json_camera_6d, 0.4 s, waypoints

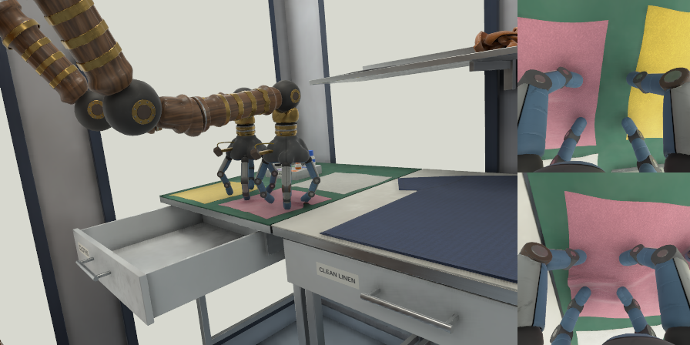R 81 72 1072, 4 97 25, 9 -25 96, 77, tips 0 -50 177, 46 0 176, 0 46 176, -46 0 176. L -31 56 1230, 5 97 25, -99 2 10, 100, tips 0 61 179, 58 0 178, 0 -59 178, -60 0 179. Base. Camera 1083, -11 -98 -17
{"right": {"position": [0.081, 0.072, 1.072], "rotation": [-0.995, 0.017, 0.101, 0.094, -0.250, 0.964], "gripper": 0.077, "thumb": [0.000, -0.050, 0.177], "index": [0.046, 0.000, 0.176], "middle": [0.000, 0.046, 0.176], "ring": [-0.046, 0.000, 0.176]}, "left": {"position": [-0.031, 0.056, 1.230], "rotation": [-0.090, 0.253, -0.963, -0.995, 0.022, 0.099], "gripper": 0.100, "thumb": [0.000, 0.061, 0.179], "index": [0.058, 0.000, 0.178], "middle": [0.000, -0.059, 0.178], "ring": [-0.060, 0.000, 0.179]}, "base": [0.000, 0.000, 0.000]}

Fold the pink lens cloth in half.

{"right": {"position": [0.083, 0.072, 1.070], "rotation": [-0.995, 0.016, 0.101, 0.094, -0.250, 0.964], "gripper": 0.095, "thumb": [0.000, -0.059, 0.179], "index": [0.058, 0.000, 0.179], "middle": [0.000, 0.058, 0.179], "ring": [-0.058, 0.000, 0.179]}, "left": {"position": [-0.030, 0.058, 1.227], "rotation": [-0.090, 0.254, -0.963, -0.995, 0.021, 0.099], "gripper": 0.098, "thumb": [0.000, 0.060, 0.179], "index": [0.056, 0.000, 0.178], "middle": [0.000, -0.058, 0.178], "ring": [-0.059, 0.000, 0.179]}, "base": [0.000, 0.000, 0.000]}
